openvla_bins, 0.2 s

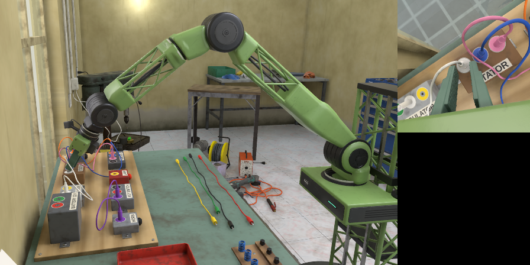R -439 121 1230, -52 81 27, 8 -27 96, 21. Base. Camera 1374, 2 -96 -27

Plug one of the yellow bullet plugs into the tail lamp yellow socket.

139 114 122 126 131 126 53 128 128 128
